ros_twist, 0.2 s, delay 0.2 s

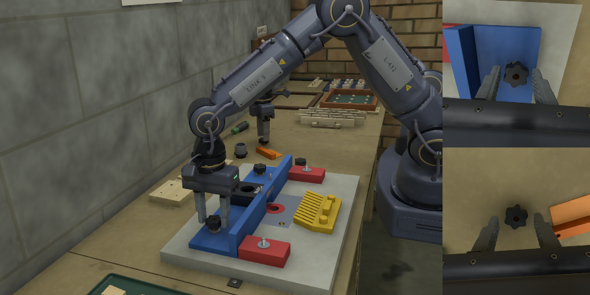R 572 -187 38, 0 0 -100, -62 79 0, 50. L 477 433 67, 0 0 -100, 100 -5 0, 44. Base. Camera 141 1087 503, 40 -85 -35, -91 -40 -6

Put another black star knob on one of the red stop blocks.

right_twist: {linear: {x: 0.004, y: 0.001, z: -0.006}, angular: {x: 0.00, y: 0.00, z: -0.01}}
right_gripper: {position: 0.010}
left_twist: {linear: {x: -0.001, y: 0.003, z: -0.003}, angular: {x: 0.00, y: 0.00, z: 2.21}}
left_gripper: {position: 0.044}
cmd_vel: {linear: {x: 0.000, y: 0.000}, angular: {z: 0.00}}
